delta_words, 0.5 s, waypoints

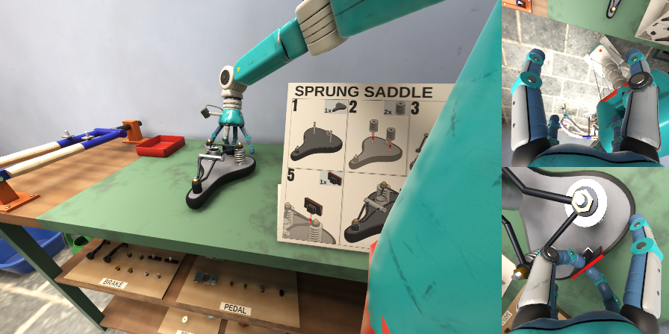R -69 217 528, -8 96 -28, 25 29 92, 6, tips 0 -9 111, 76 0 122, 0 10 112, -76 0 122. L -252 -249 142, 0 100 0, 66 0 75, 126, tips 0 73 123, 73 0 123, 0 -73 123, -73 0 123. Base. Head -49 29. Camera 277, 0 48 88, 100 0 0

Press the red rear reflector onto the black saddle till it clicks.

R up 9 away 1 tipaway 4 tipright 1 open 8t500494499i510500495m500505500r491500495 L right 0 tipaway 0 B500500500
